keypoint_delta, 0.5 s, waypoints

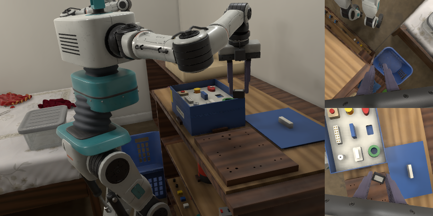R 230 337 1022, 2 99 16, 99 0 -12, 40. L -194 295 1638, 0 100 0, -90 0 43, 25. Base. Camera 510, -4 35 94, 99 10 0

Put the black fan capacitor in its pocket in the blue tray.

R473491599560500499474501488 L500500500 B500500500
